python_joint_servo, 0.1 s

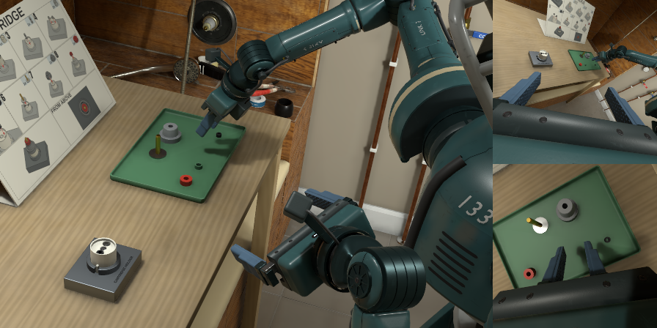R joints 20 105 -47 104 -106 43 55, 384 -591 68, 37 -27 -89, -59 -81 0, 32. L joints 42 20 -20 144 -113 88 36, 340 11 303, 36 -85 -39, -79 -50 35, 110. Torso joints 369. Base. Camera 495 687 870, -13 -81 -57, -99 9 9
right.servo_j([0.350, 1.835, -0.816, 1.820, -1.857, 0.746, 0.963])
right.gripper.move(0.032)
left.servo_j([0.738, 0.351, -0.353, 2.509, -1.980, 1.539, 0.620])
left.gripper.move(0.110)
torso.move(0.369)
base.move(0.000, 0.000, 0.000)

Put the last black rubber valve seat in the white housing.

right.servo_j([0.342, 1.868, -0.904, 1.727, -1.756, 0.637, 0.848])
